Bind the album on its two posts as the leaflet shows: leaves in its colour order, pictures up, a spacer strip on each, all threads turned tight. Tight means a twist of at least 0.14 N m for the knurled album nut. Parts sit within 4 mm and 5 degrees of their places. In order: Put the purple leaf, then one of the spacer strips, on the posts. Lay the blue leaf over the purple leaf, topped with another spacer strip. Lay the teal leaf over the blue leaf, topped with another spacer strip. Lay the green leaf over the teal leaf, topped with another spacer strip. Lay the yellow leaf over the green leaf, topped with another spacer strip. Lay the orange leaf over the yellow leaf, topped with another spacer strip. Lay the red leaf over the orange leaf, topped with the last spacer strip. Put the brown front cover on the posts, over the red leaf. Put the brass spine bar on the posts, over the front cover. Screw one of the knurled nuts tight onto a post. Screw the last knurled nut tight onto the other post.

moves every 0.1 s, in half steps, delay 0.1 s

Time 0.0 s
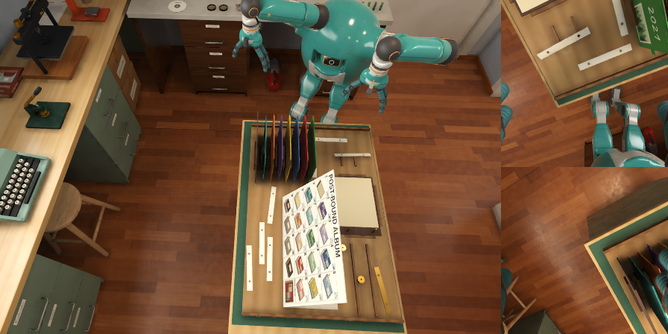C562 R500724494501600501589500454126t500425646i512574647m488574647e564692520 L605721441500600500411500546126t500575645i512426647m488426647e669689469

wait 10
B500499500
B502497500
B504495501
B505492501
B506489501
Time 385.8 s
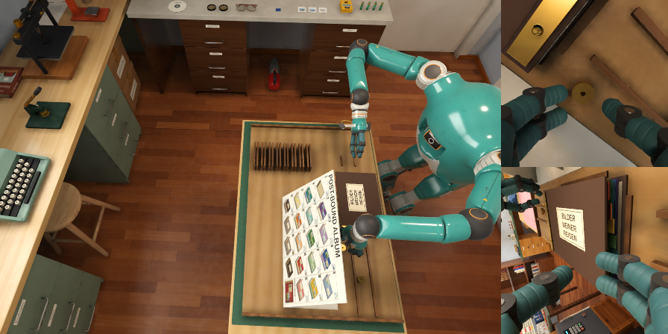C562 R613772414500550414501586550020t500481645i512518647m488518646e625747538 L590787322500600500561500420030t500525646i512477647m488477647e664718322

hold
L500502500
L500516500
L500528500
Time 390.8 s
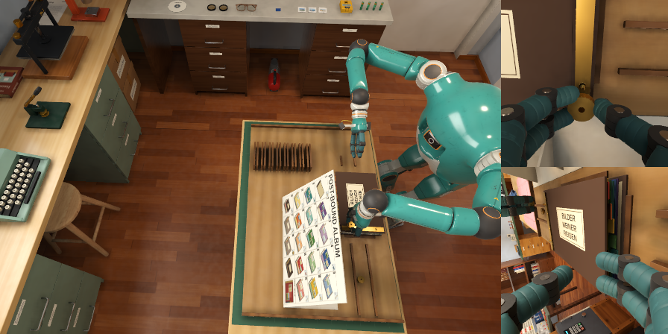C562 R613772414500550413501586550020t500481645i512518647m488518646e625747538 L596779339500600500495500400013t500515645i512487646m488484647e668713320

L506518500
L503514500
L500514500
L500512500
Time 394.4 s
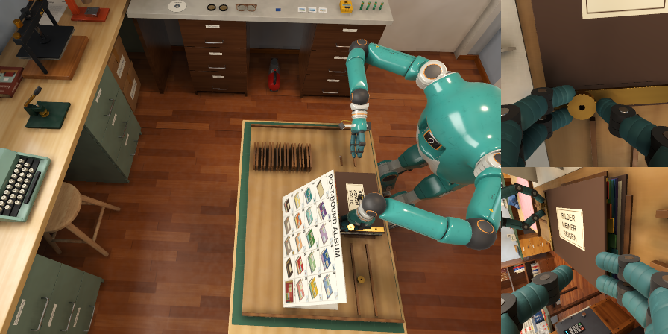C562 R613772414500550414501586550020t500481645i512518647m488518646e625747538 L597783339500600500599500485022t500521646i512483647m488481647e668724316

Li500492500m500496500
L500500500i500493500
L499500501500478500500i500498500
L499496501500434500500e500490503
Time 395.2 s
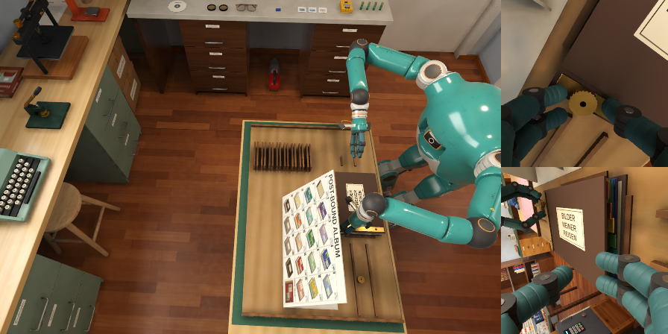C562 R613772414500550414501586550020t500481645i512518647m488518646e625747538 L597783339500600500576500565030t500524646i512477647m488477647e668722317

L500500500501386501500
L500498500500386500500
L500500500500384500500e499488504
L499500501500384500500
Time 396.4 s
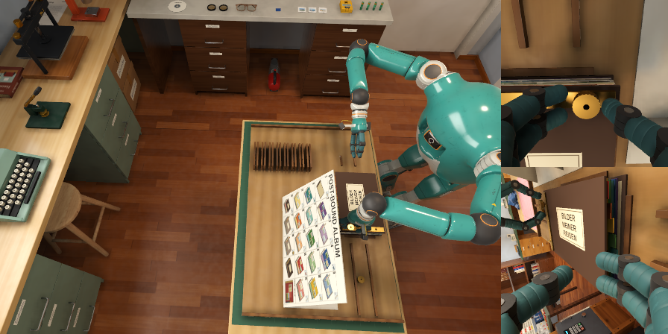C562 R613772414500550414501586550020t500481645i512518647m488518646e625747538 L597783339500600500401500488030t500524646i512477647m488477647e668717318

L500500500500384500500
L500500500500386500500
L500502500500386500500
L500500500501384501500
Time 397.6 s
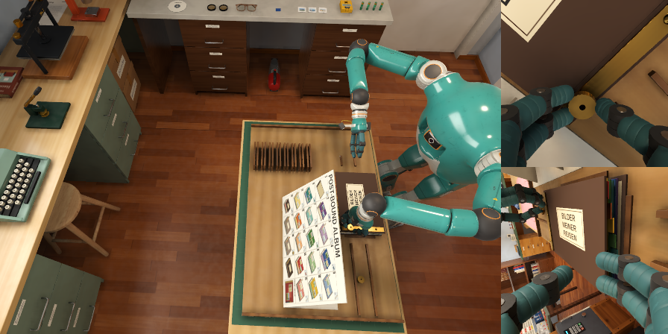C562 R613772414500550413501586550020t500481645i512518647m488518646e625747538 L597783339500600500564500423017t500517646i512483647m488484648e668713320

Lt500497498i500502499m500503498
Lt500492497i500504498m500507497
Lt500488495i500507497m500509496
L500500500500522500500t500491497i500506498m500507498
L500500500500566500500e500500500
L499500501500600500500m500507498
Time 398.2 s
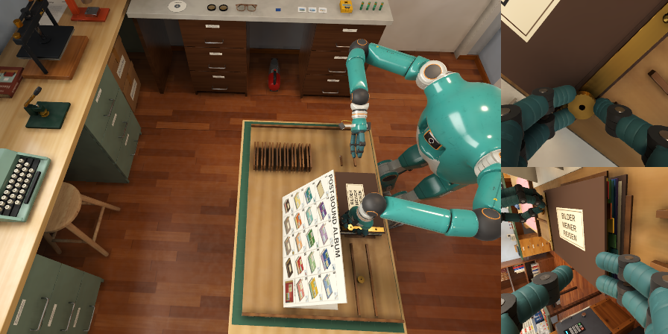C562 R613772414500550414501586550020t500481645i512518647m488518646e625747538 L597783339500600500554500416015t500516646i512485647m488484647e668713320

L499500501500612500500t500491497
L501500501500616500500t500490496
L501500501500616500500t500489496i500506498m500508497
L501500501500616500500t500488495i500507497m500509497e500508497
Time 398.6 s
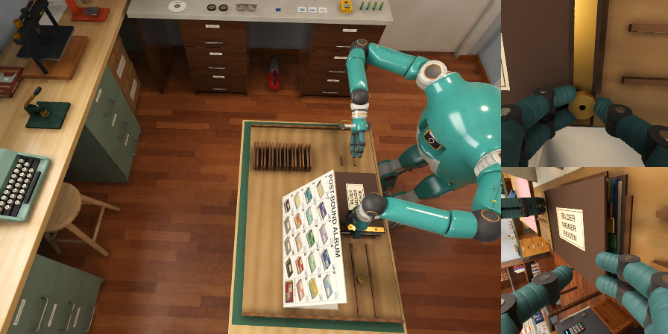C562 R613772414500550414501586550020t500481645i512518647m488518646e625747538 L597783339500600500474500403014t500516646i512485646m488485647e668715319

L501500501500614500500
L503500503500614500500
L504500501500616500500i500506498
L503500500500616500500e499504499
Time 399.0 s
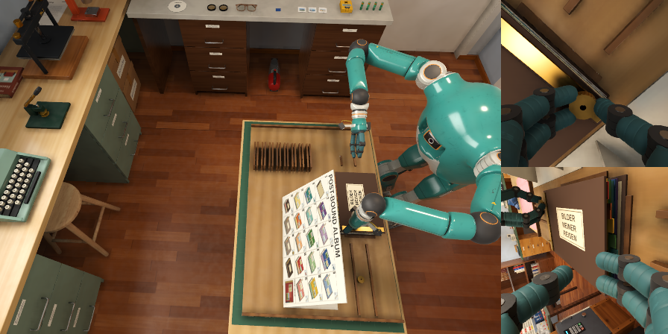C562 R613772414500550414501586550020t500481645i512518647m488518646e625747538 L596783339500600500410500455014t500517646i512486646m488486647e668718318

L503500500499614499500
L503500500497614500500
L504500498500616500500
L504500498500616500500e504504496
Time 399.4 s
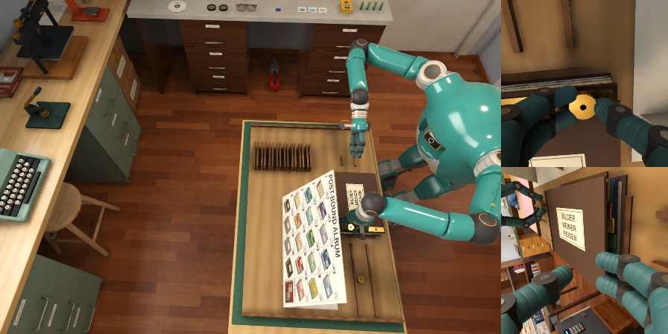C562 R613772414500550414501586550020t500481645i512518647m488518646e625747538 L596783339500600499408500538014t500517646i512486646m488486647e668719318

L504500498500616500500
L504500498499614499500
L503502497499614499500
L503500497500614500500
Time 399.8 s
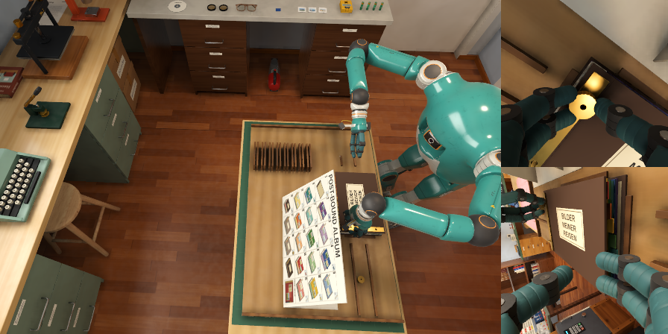C562 R613772414500550414501586550020t500481645i512518647m488518646e625747538 L596783339500600500468500595014t500517646i512486646m488486647e668721317

L503500497500616500500e503504497
L503500497500616500500
L501500496499614501500
L501500496499614501500e500506497
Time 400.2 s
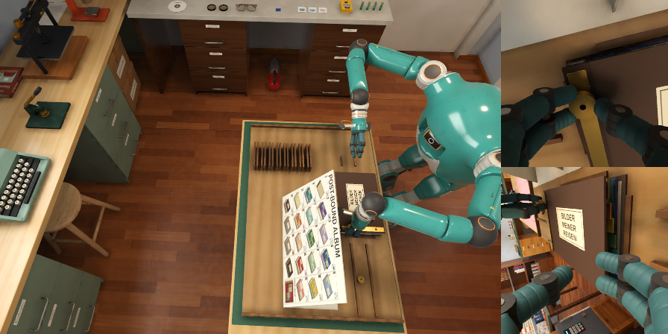C562 R613772414500550413501587550020t500481645i512518647m488518646e625747538 L597783339500600500550500586014t500516646i512485646m488486647e668722317

L500502497499616499500
L500502497499616499500
L500500497500614500500e501502499
L500500497500594500500t500493498i500504499m500504499
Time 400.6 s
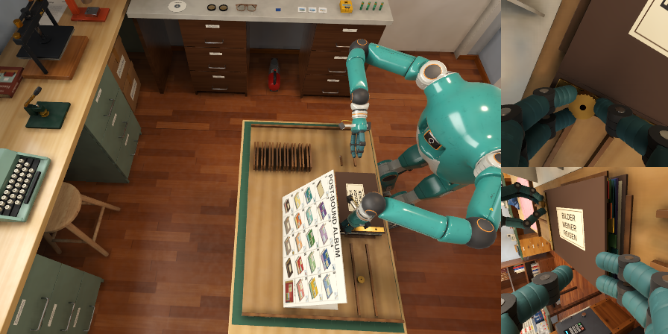C562 R613772414500550413501586550020t500481645i512518647m488518646e625747538 L597783339500600500598500519014t500516646i512485646m488486647e668723317

L499500499500550500500t500499500i500501500m500501500
L499502499500516500500t500502500i500499500m500499500
Lt500503500i500497500m500497500
Lt500503500i500496500m500496500
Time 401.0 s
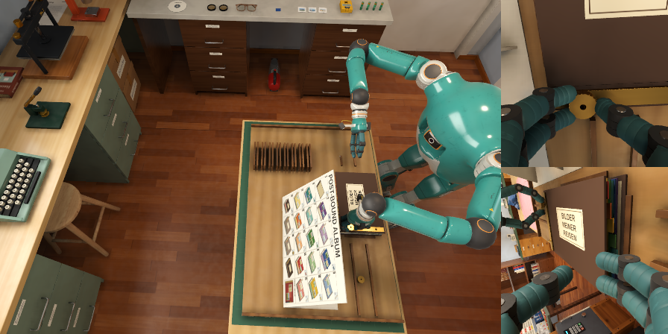C562 R613772414500550414501586550020t500481645i512518647m488518646e625747538 L597783339500600500599500486017t500518646i512484647m488485647e668723317

L500500500t500506500i500493500m500492500
Li500494500
Li500496500m500496500
L500500500500494500500t500501499
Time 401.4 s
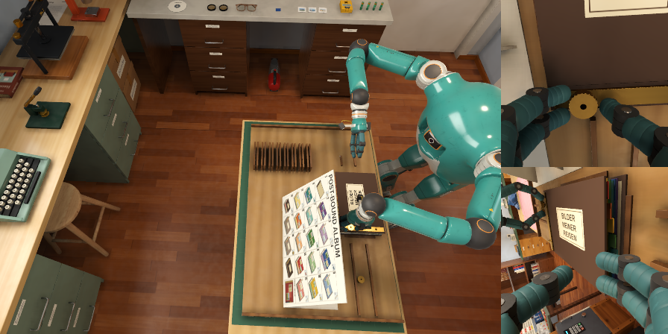C562 R613772414500550414501586550020t500481645i512518647m488518646e625747538 L597783339500600500599500486029t500524646i512478647m488478647e668723317

L500498500500458500500
L500496500500414500500
L500496500500390500500
L500498500500386500500e503486503
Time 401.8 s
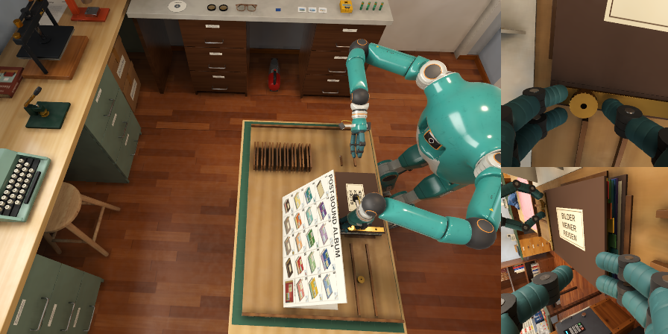C562 R613772414500550414501586550020t500481645i512518647m488518646e625747538 L597783339500600500596500528030t500524645i512477647m488477647e668723317

L500500500500386500500
L500498500500386500500
L500498500501384501500
L500500500500384500500
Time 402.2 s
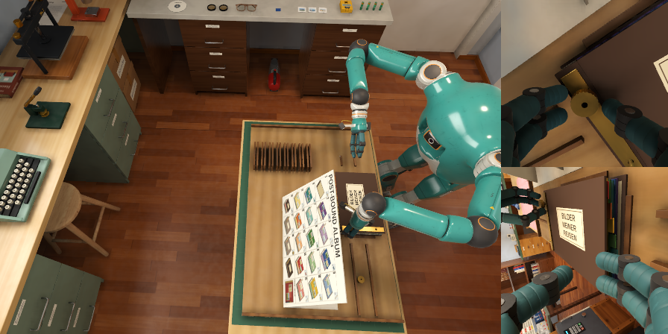C562 R613772414500550413501587550020t500481645i512518647m488518646e625747538 L597783339500600500543500590030t500524645i512477647m488477647e668721317

L500500500500386500500e500490503
L500500503500386500500
L500500500500384500500
L501502499500386500500
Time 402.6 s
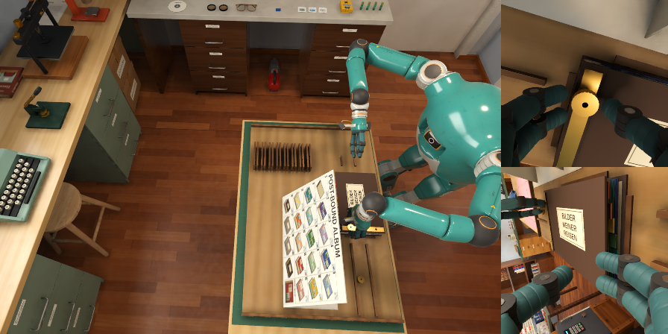C562 R613772414500550414501586550020t500481645i512518647m488518646e625747538 L597783339500600500460500592030t500524645i512477647m488477647e668720318

L500500500500386500500e502486504
L500498500500386500500
L499498501500384500500
L500500500500384500500
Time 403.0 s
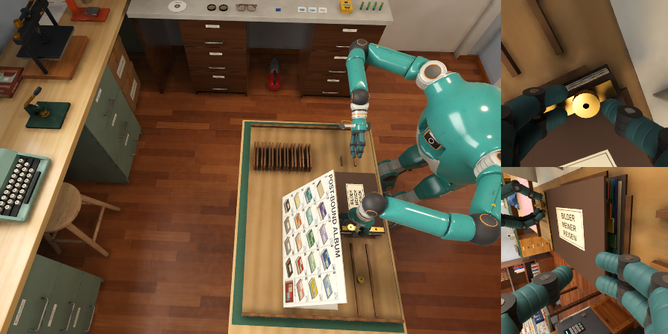C562 R613772414500550413501587550020t500481645i512518647m488518646e625747538 L597782339500600499405500531030t500524645i512477647m488477647e668718318

L500502500500386500500
L500500500500386500500
L500498500501386501500e503486503
L500498500501386501500
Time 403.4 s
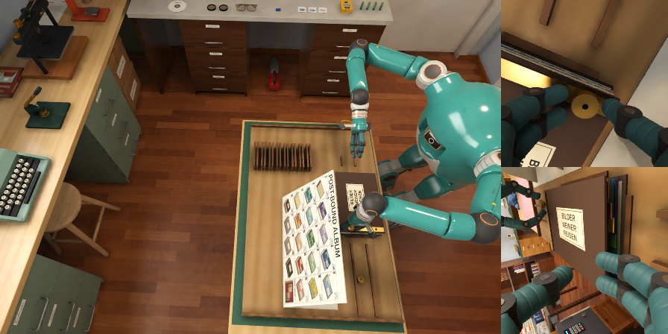C562 R613772414500550414501586550020t500481645i512518647m488518646e625747538 L597783339500600499414500449030t500524645i512477647m488477647e668716319

L500500500500384500500
L500502500501384499500
L500500500500386500500
L500500500500386500500t500497500i500503500m500504499e499486507
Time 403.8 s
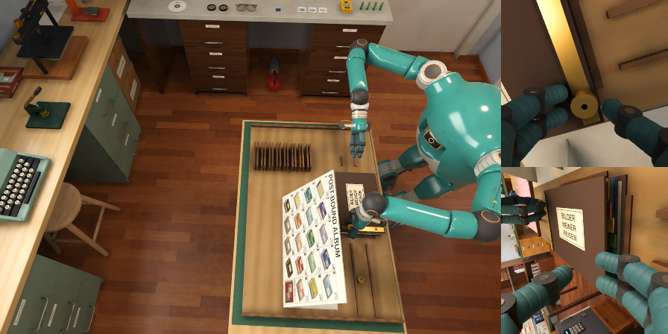C562 R613772414500550414501586550020t500481645i512518647m488518646e625747538 L597783339500600500482500402030t500524645i512477647m488477647e668714319

L500502500500386500500t500496500i500505500m500506499
L500502500500390500500t500496500i500505500m500506500
L500502500500426500500t500496500i500505500m500505500
L500502500500470500500t500496500i500505500m500504500
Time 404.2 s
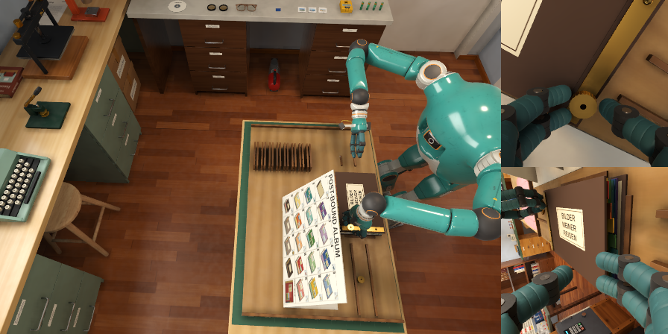C562 R613772414500550413501587550020t500481645i512518647m488518646e625747538 L597783339500600499558499419022t500521645i512481647m488482647e668712320

Lt500496500i500505500m500505500
Lt500501500i500505500m500501500
L500500500t500499500i500501500m500501500
Lt500495498i500504498m500504498
L500500500500504500500t500491497i500505497m500506497
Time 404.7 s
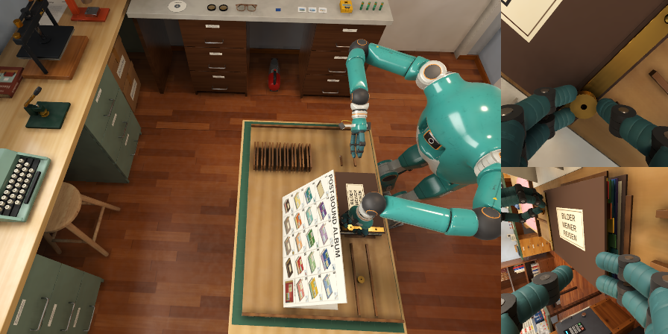C562 R613772414500550413501586550020t500481645i512518647m488518646e625747538 L597783339500600499563499422017t500519645i512485647m488484647e668712320

L500500500500542500500m500506498
L500500500500586500500i500505498
L500500500500610500500e500506497
L500500500500614500500t500492497i500506498m500506498
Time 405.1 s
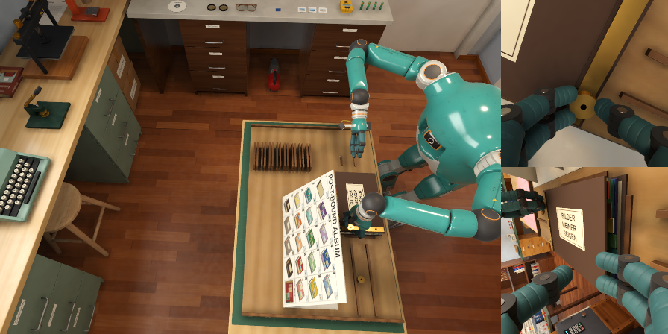C562 R613772414500550414501586550020t500481645i512518647m488518646e625747538 L597783339500600499516499401015t500517645i512486646m488485646e668714320

L501500501500616500500t500491497m500507498
L501500501500616500500t500490496i500507498m500508497
L501500501500614500500
L501500501500614500500t500489496e499504499
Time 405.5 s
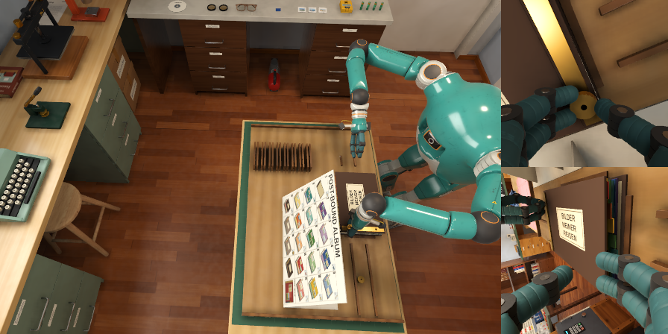C562 R613772414500550414501586550020t500481645i512518647m488518646e625747538 L597783339500600500436500423014t500518645i512487646m488486646e668716319

L501500501500614500500
L501500501500616500500
L501500501499616499500
L501500501499614499500
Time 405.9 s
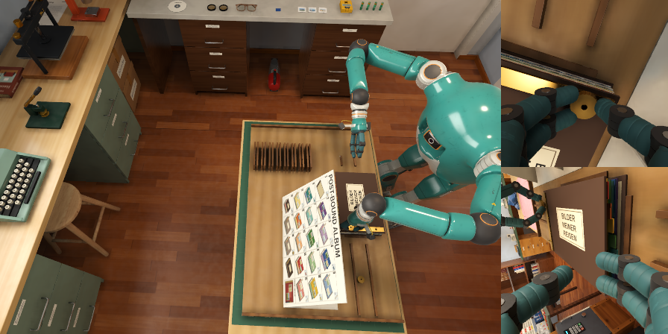C562 R613772414500550414501586550020t500481645i512518647m488518646e625747538 L596783339500600500400500498014t500518645i512487646m488486646e668718318

L501500501500614500500e501502499
L503500500500614500500
L503500500500616500500
L503500500500616500500
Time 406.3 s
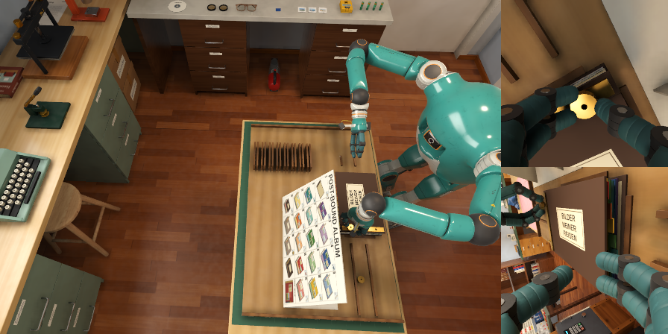C562 R613772414500550414501586550020t500481645i512518647m488518646e625747538 L596783339500600500432500573014t500518645i512487646m488486646e668719318

L503500500500614500500
L503500500500614500500e501502499
L503500500500614500500
L501500499500614500500
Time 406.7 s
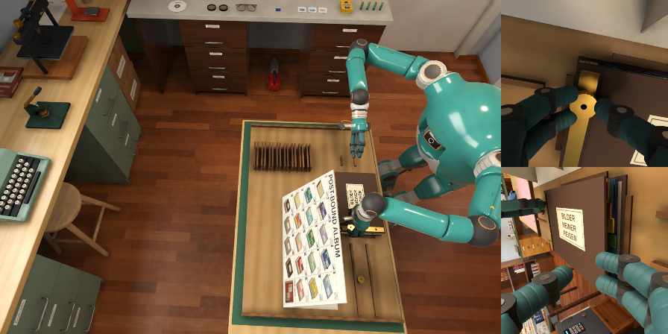C562 R613772414500550413501586550020t500481645i512518647m488518646e625747538 L597783339500600500510500600014t500517645i512486646m488486646e668721317

L501500499500616500500
L501500499499616501500
L501500499499614501500e501500499
L501498499499614499500
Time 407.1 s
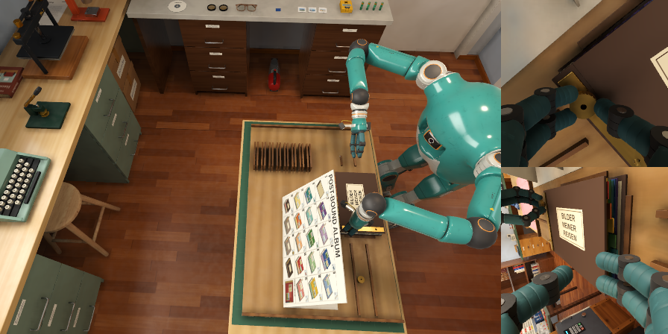C562 R613772414500550414501586550020t500481645i512518647m488518646e625747538 L597783339499600500581500558014t500517645i512486646m488486646e668722317

L500498500499614499500
L500500500500610500500t500492497i500506498m500506498
L500500500500574500500t500497499i500502499m500502499
L500500500500530500500t500501500i500499500m500499500
